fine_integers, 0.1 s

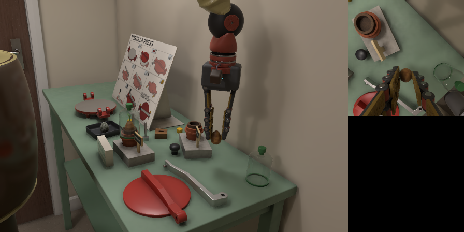R 487 -435 111, 1 -1 -100, 35 -94 1, 26. Camera -172 -760 431, 76 54 -36, 59 -81 3
48672,-43529,11133,30819,5614,93,2552

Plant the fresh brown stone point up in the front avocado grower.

50795,-40390,14168,31210,3184,-48,2185
